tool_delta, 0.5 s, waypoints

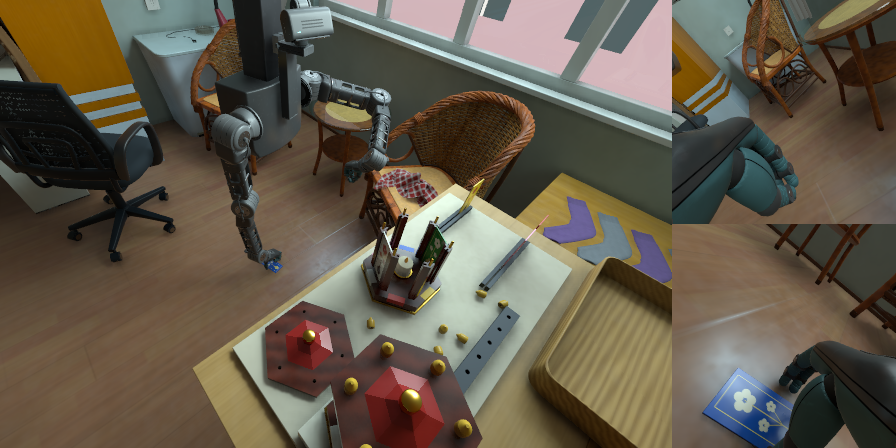R -259 1425 1020, 1 100 1, 56 -1 83, 74, tips 15 0 124, 24 89 126, 6 88 125, -10 41 66. L 142 881 1128, -6 100 6, 66 8 -74, 0, tips 16 -41 123, 24 -51 125, 6 -49 125, -10 -42 60. Base. Camera 1438, 5 73 69, 100 -7 0

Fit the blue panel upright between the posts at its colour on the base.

R501502498501500500493t500511501i500501500m500505502r500500500 L503499499500500500500t500498499i500500500m500501500r500500500 B500500500
